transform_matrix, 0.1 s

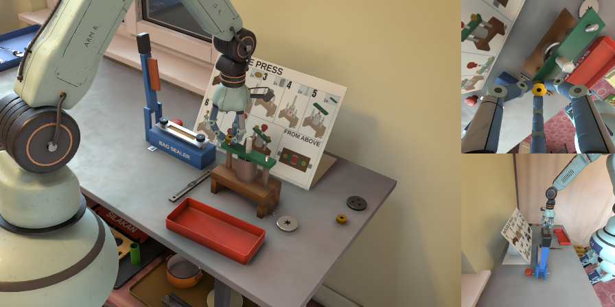R 439 -92 918, 0 -1 -100, -99 -14 0, 22, tips 0 -18 146, 17 10 146, -16 9 147. Base. Camera -400 -683 1586, 67 47 -58, 60 -80 5
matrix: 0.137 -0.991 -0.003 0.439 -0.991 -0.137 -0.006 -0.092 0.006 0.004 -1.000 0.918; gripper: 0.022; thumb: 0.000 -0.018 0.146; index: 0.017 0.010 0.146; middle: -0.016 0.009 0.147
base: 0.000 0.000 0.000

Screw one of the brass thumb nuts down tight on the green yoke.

matrix: 0.498 -0.867 -0.007 0.438 -0.867 -0.498 -0.001 -0.092 -0.003 0.006 -1.000 0.921; gripper: 0.027; thumb: 0.000 -0.021 0.145; index: 0.019 0.011 0.146; middle: -0.019 0.011 0.146
